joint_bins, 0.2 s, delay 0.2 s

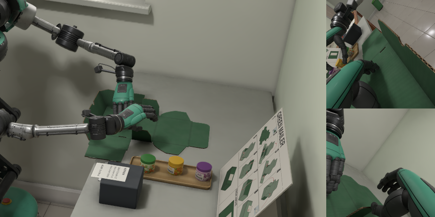R joints 42 20 -12 71 97 -49 -70, 680 -128 87, 47 57 -67, 43 51 74, 34, tips 18 25 124, 21 74 125, 4 75 125, -12 75 122, -28 77 109. L joints 67 23 -60 74 81 -65 -56, 582 12 12, 18 -1 -98, -1 100 -1, 96, tips 12 16 121, 21 -111 122, 4 -111 122, -12 -112 119, -28 -110 98. Torso joints 222. Base. Camera 841 -1756 975, -6 89 -45, 99 12 11

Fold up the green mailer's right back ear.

133 135 124 119 122 122 133 111 126 126 128 128 128 128 128 128 128 128 128 128 128 128 128 128 128 128 128 128 128 128 255 129 129 127 128 128 127 128 128 128 128 128 128 128 128 128 128 128 128 128
